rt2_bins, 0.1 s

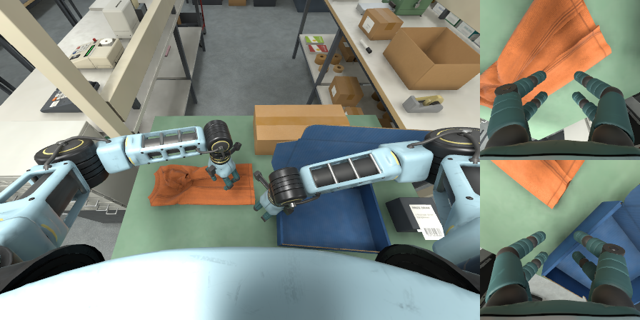R 279 -100 121, 10 0 -100, 63 -78 6, 40, tips 18 -28 131, 19 28 131, -19 28 131, -19 -28 131. L 373 59 112, -10 1 -100, -64 -77 5, 40, tips 19 28 131, 19 -28 131, -19 -28 131, -19 28 131. Base. Head 0 60. Camera 120 0 695, 50 0 -87, 0 -100 0

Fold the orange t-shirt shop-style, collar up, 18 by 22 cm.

0 133 133 125 129 127 115 164 128 128 128 128 128 128 128 128 128 128 128 128 135 121 126 129 129 141 163 128 128 128 128 128 128 128 128 128 128 128 128 128 128 128 128 128
